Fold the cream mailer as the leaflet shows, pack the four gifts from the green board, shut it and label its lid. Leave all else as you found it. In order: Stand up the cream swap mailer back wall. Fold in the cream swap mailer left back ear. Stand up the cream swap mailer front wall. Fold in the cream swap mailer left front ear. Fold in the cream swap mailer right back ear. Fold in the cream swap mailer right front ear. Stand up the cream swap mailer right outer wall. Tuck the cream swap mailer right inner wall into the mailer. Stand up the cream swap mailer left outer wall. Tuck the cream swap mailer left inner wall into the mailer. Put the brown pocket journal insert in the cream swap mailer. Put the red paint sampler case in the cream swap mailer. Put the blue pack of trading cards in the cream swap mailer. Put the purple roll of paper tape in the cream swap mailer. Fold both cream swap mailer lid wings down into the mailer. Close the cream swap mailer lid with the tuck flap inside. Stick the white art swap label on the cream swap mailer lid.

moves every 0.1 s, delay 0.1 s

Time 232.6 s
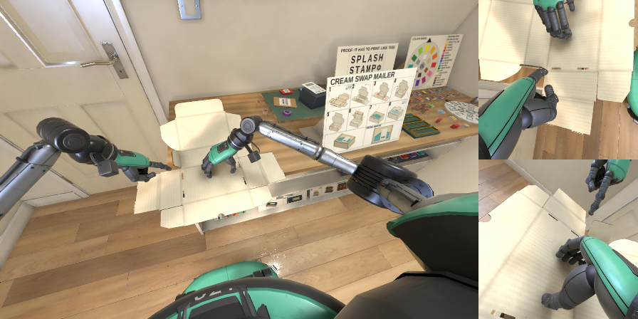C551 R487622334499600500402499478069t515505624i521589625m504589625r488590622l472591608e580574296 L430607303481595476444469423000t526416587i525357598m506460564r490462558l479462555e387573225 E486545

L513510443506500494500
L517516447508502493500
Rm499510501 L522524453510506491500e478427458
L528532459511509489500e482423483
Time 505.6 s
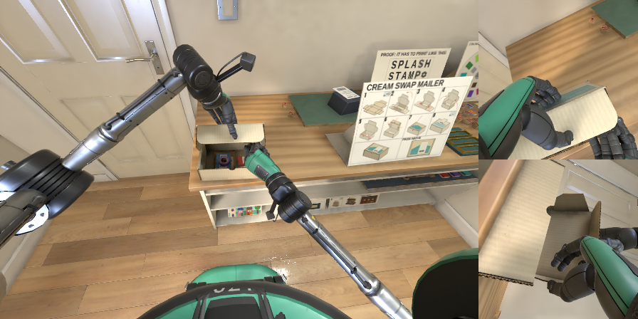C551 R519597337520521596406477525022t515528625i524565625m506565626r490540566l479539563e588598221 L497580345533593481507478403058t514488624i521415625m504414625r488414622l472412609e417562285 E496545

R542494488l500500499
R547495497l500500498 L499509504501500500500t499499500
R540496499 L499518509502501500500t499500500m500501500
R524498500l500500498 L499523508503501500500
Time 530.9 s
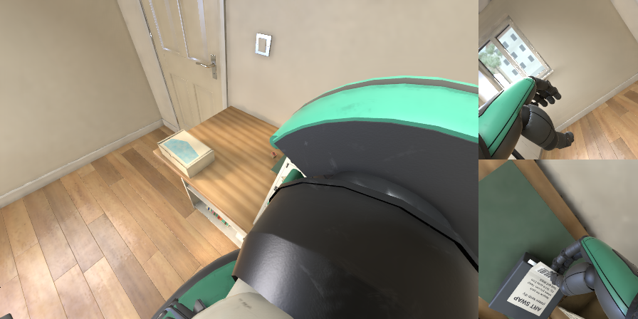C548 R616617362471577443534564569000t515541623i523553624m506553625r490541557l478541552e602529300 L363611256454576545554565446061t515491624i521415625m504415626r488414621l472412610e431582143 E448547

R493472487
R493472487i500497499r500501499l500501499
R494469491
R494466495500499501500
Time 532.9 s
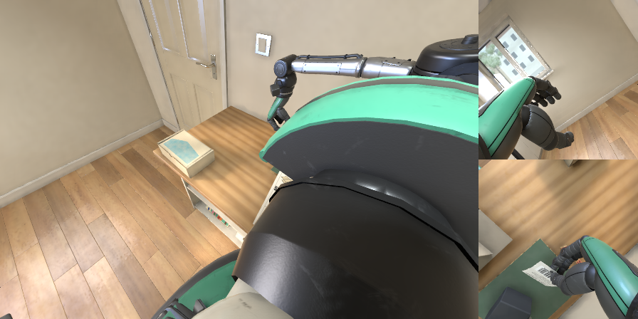C548 R543595373564573476432569526000t515541623i523553624m506553625r490543556l478542551e587526323 L363611256454576545554565446061t515491624i521415625m504415626r488414621l472412610e431582143 E448547

R445501498499467499500
R444500494500466499500
R442501489500467500500
R442501484500469500500
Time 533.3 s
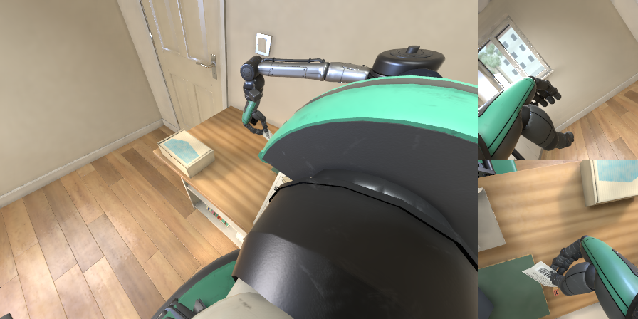C548 R521595372570571507429570493000t515541623i523553624m506553625r490543556l478542551e576532333 L363611256454576545554564446061t515491624i521415625m504415626r488414621l472412610e431582143 E448547

R443502480500472499500
R444502478501473499500
R444502476501474500500
R445502476500474500500e459514515
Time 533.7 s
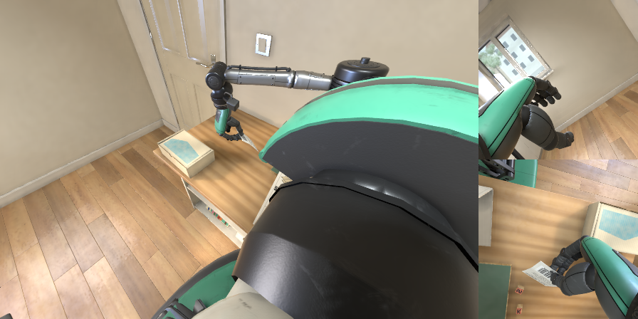C548 R495596363561570537439571464000t515541623i523553624m506553625r490543556l478542551e562540341 L363611256454576545554564446061t515491624i521415625m504415626r488414621l472412610e431582143 E448547

R445502476500474500500
R446501476501474500500
R446502476501474500500
R446502477500474499500
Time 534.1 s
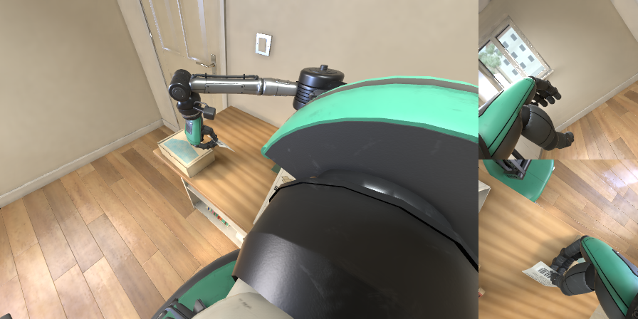C548 R472597354544569557457572446000t515541623i523553624m506553625r490543556l478542551e544545345 L363611256454576545554565446061t515491624i521415625m504415626r488414621l472412610e431581143 E448547

R446502477500474499500
R446502477500474500500
R452502479501476500500t499507498e458503496
R461501483501480500500
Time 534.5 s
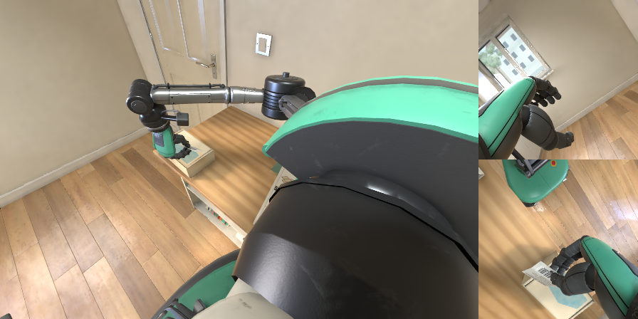C548 R453598347525569568476573436000t515541623i523553624m506553625r490543556l478542551e525549344 L363611256454576545554564446061t515491624i521415625m504415626r488414621l472412610e431581143 E448547

R474500489501487500500
R488501495500494500500
hold
hold
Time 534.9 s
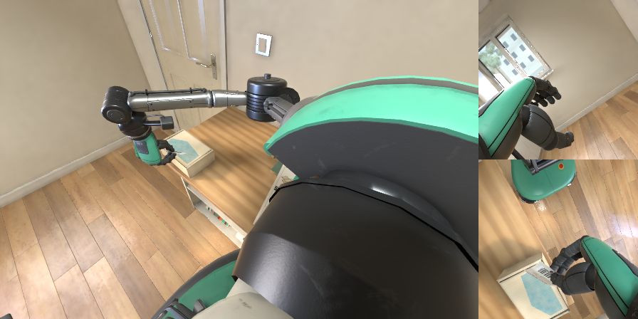C548 R445598344517568571484573434000t514541624i523553624m506553625r490543556l478542551e518549343 L363611256454576545554565446061t515491624i521415625m504415626r488414621l472412610e431582143 E448547

R501499501500500501500
hold
E502500
E517501
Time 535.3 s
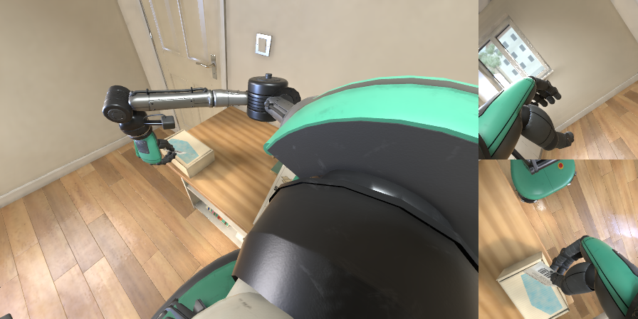C548 R445598344517568571484573434000t514541624i523553624m506553625r490543556l478542551e519549343 L363611257454576545554565446061t515491624i521415625m504415626r488414621l472412610e431582143 E448547

E546501
E582502
E612502
E629503
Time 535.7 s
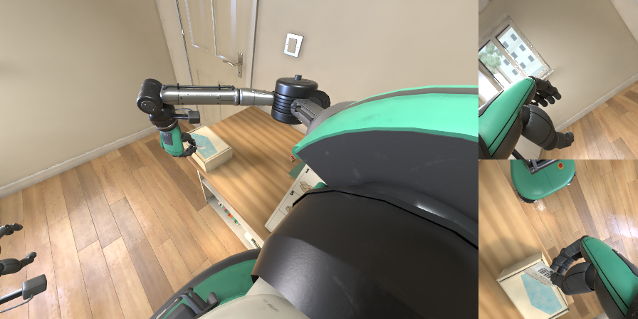C549 R485597356539568562464573442000t514541624i523553624m506553625r490543556l478542551e554548332 L379611299471576558534565432061t515491624i521415625m504415626r488414621l472412610e407581170 E467547

E628503
E610503
E577502
hold
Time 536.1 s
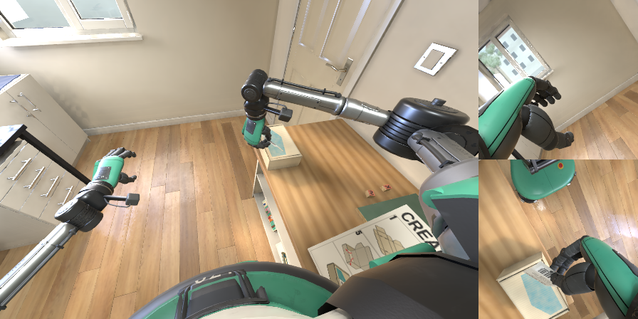C550 R537597352560568542444573462000t514541624i523553624m506553625r490543556l478542551e591548302 L417611342496576564504565424061t515491624i521415625m504415626r488414621l472412610e391581213 E490548

hold
hold
hold
hold
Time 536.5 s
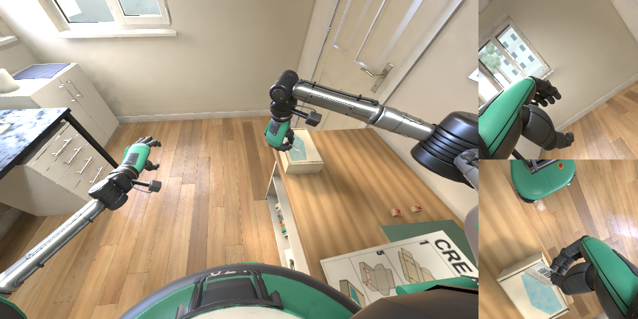C550 R545597349563568538441573465000t514541624i523553624m506553625r490543556l478542551e595548296 L424611347501576565499565424061t515491624i521415625m504415626r488414621l472412610e391581220 E494548

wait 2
B501501498
B502504494
B505509487
B508514479
B511518471
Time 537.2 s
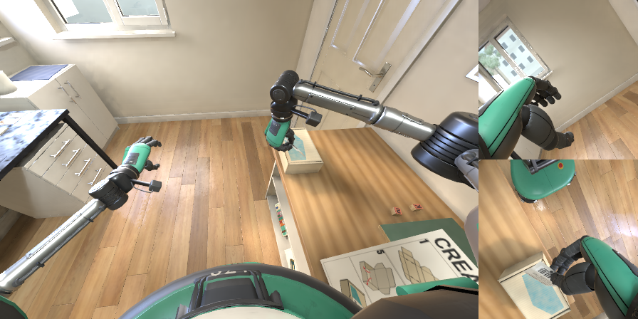C550 R545597349563568538441573466000t514541624i523553624m506553625r490543556l478542551e595548297 L424610348500576565499565424061t515491624i521415625m504415626r488414621l472412610e390581220 E494548

B513522465
R499500500 B516527458
B519531451
B521535445
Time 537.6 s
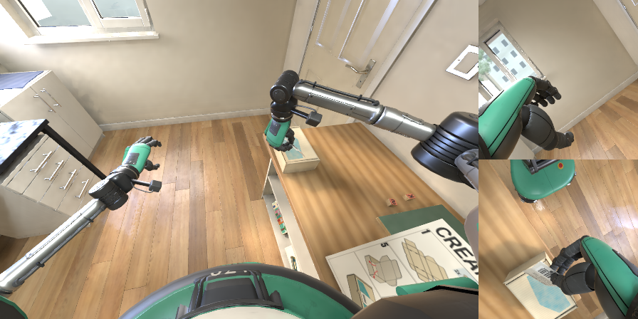C550 R545597349563568538441573466000t514541624i523553624m506553625r490543556l478542551e595548295 L424610347500576565499565424061t515491624i521415625m504415626r488414621l472412610e388581223 E494548

B523538440
B526542434
B529544429
B530547424
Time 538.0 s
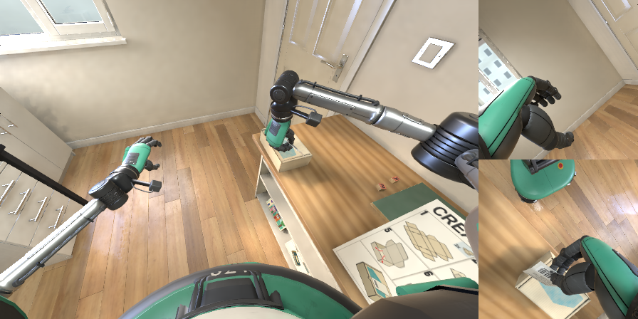C550 R545597349563568538441573466000t514541624i523553624m506553625r490543556l478542551e595548295 L424610348501576565499565424061t515491624i521415625m504415626r488414621l472412610e388581224 E494548

B532549421
B533552417
B535553414
B536554412
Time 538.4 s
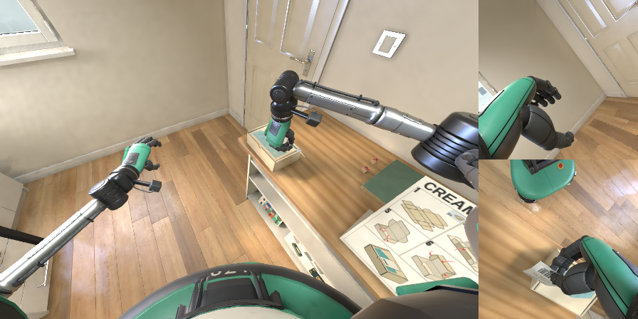C550 R545597349563568538441573466000t514541624i523553624m506553625r490543556l478542551e595548295 L424611347501576565499565424061t515491624i521415625m504415626r488414621l472412610e387581225 E494548

B537555411
R500501502499500500500 B537556409
B537557408
B537557408
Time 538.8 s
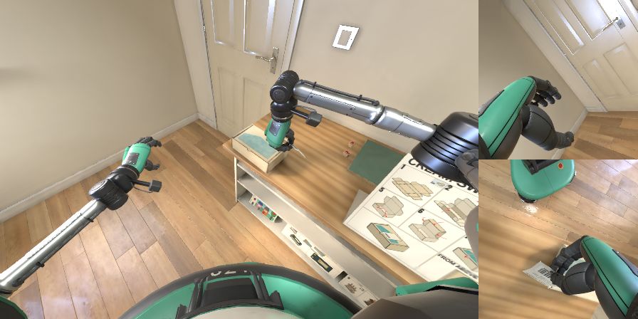C550 R545597349563568537441573465000t514541624i523553624m506553625r490543556l478542551e594548295 L424611347501576565499565424061t515491624i521415625m504415626r488414621l472412610e387581225 E494548

B537556409
B537555411
B536554413
B535553415
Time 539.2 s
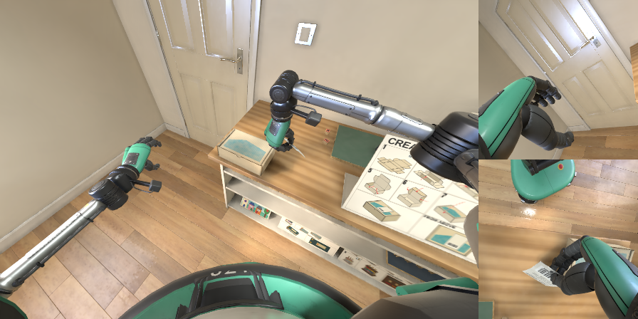C550 R545597349563568537441573465000t514541624i523553624m506553625r490543556l478542551e596548296 L424611347501576565499565424061t515491624i521415625m504415626r488414621l472412610e391581220 E494548

B533551417
B531549421
B530547426
R502500500 B528544430
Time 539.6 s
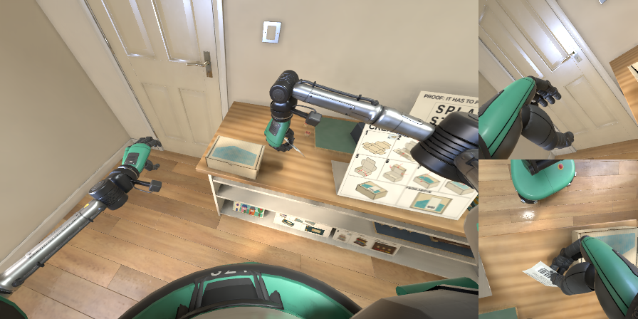C550 R545597349563568537441573465000t514541624i523553624m506553625r490543556l478542551e595548295 L425611347501576565499565424061t515491624i521415625m504415626r488414621l472412610e388581224 E494548

B526541435
B523537440
B521534447
B518530452
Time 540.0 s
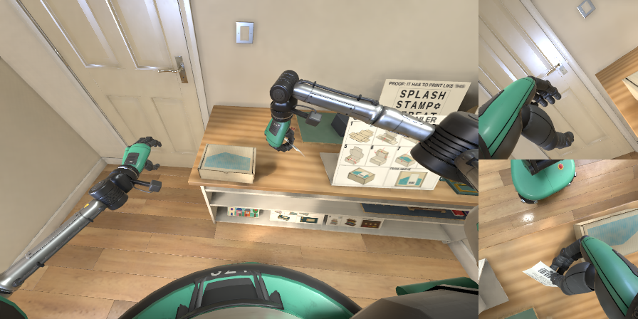C550 R545597349563568537441573465000t514541624i523553624m506553625r490543556l478542551e595548295 L425611347501576564500564424061t515491624i521415625m504415626r488414621l472412610e389581222 E494548

B516526459
B513522466
B510517473
B507513480
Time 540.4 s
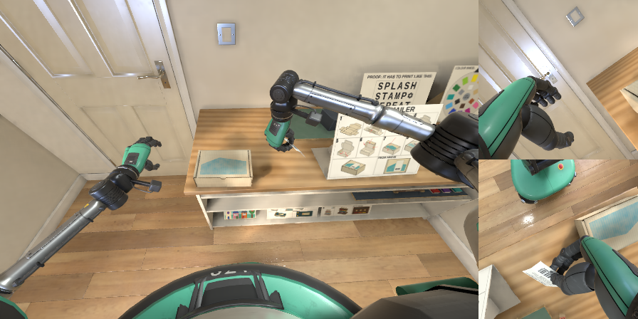C550 R545597349563568537441573465000t514541624i523553624m506553625r490543556l478542551e596548296 L425611347501576564499564424061t515491624i521415625m504415626r488414621l472412610e391581219 E494548

B504508487
hold
hold
hold
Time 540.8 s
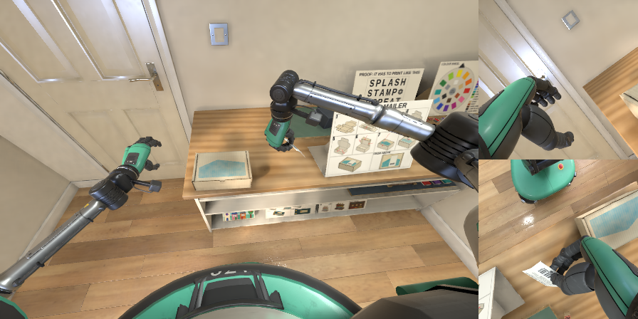C550 R545597349563568537441573465000t514541624i523553624m506553625r490543556l478542551e596548296 L425611347501576564499564424061t515491624i521415625m504415626r488414621l472412610e391581220 E494548

hold
hold
hold
hold
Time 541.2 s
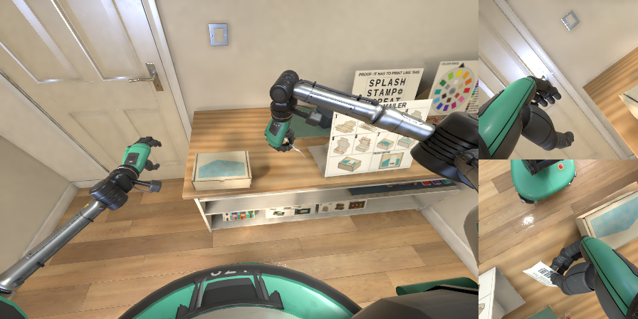C550 R545597349563568537441573465000t514541624i523553624m506553625r490543556l478542551e595548296 L424611347501576564499564424061t515491624i521415625m504415626r488414621l472412610e391581220 E494548

hold
R487500500500492500500 L508500498495507503500
R472501500501484500500 L515500496490514506500
R459502500501477500500 L519500495485519508500
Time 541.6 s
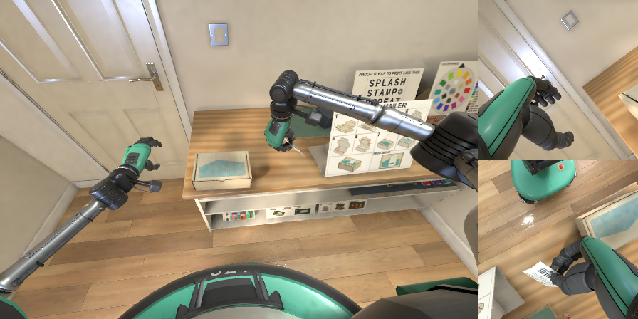C550 R541597349560568541444573461000t514541624i523553624m506553625r490543556l478542551e592549298 L426611347502579561493561421061t515491624i521415625m504415626r488414621l472412610e385574224 E494548

R454503500501473499500 L521502494482521509500e475452533
R452503500501472499500 L521502494481522510500e484460533
R454503501502472500500 L523501493482523509500
R454503501501472500500 L524501493481523509500
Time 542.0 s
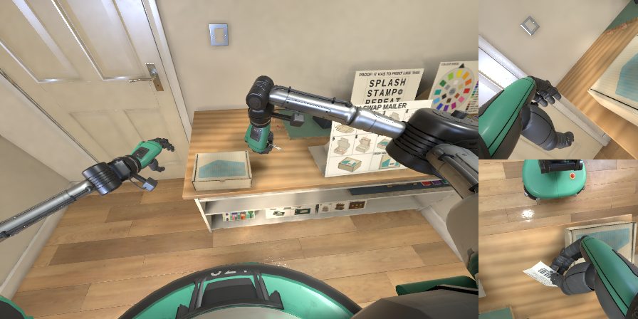C550 R523598350542567561462575445000t514541624i523553624m506553625r490543556l478542551e583550302 L436613344506592539463539416062t515491624i521415625m504415626r488414621l472412610e378559236 E494548

R452502501501471500500 L527501494480524510500
R450502501502470500500 L529502494480526510500
R450503502502470500500 L530503493480526510500
R456502502501474500500 L527502493482523509500
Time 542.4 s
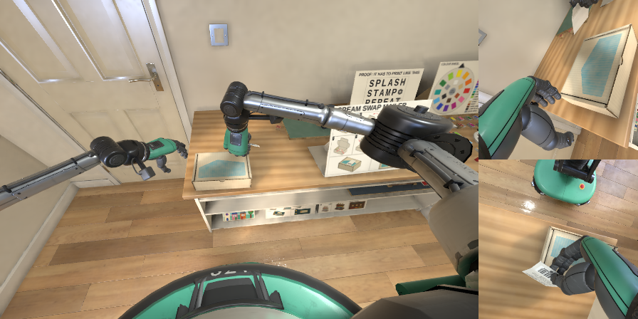C550 R502600351515565575487576436000t514541624i523553624m506553625r490543556l478542551e571550306 L446614340501599512432510427062t515491624i521415625m504415626r488414621l472412610e382557251 E494548

R465502502501479500500 L523501495485518507500
R478501501501486501500 L514500497491512504500
L506500498496505502500
hold
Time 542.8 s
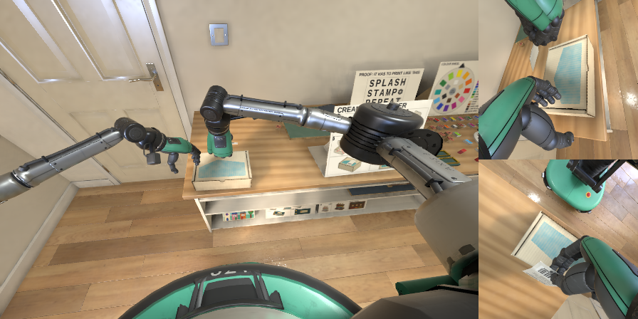C550 R488600352495564577504577436000t514541624i523553624m506553625r490543556l478542551e565550307 L454615337493600495417491445062t515491624i521415625m504415626r488414621l472412610e387559260 E494548

R500499499500500500500
hold
R500500500
hold
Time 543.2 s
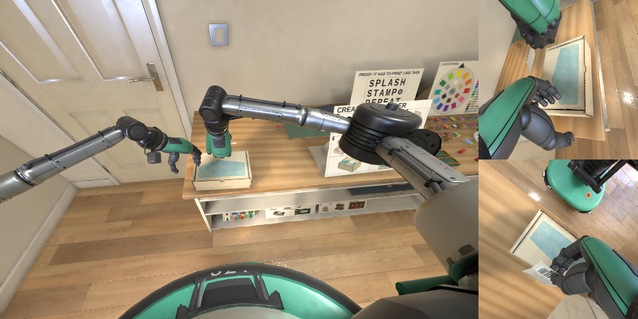C550 R488600352495564577504577436000t514541624i523553624m506553625r490543556l478542551e565550307 L454615337493600495417491444062t515491624i521415625m504415626r488414621l472412610e387559260 E494548

L500499501
hold
hold
L500500500
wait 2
R500507500500499500500 L501499502500503500500
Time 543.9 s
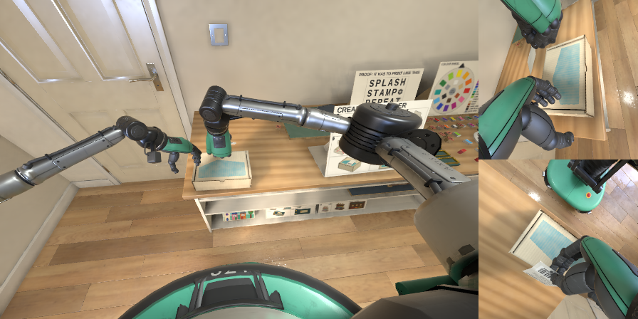C550 R488600352495564577504577436000t514541624i523553624m506553625r490543556l478542551e565550307 L454615338493600495417491444062t515491624i521415625m504415626r488414621l472412610e387559261 E494548

R500514499500499501500 L503499504499506500500
R501519499500498502500e504505498 L504498507499508501500
R501518498500498502500 L505498508498510502500
R501517493501499501500 L506498509498512502500
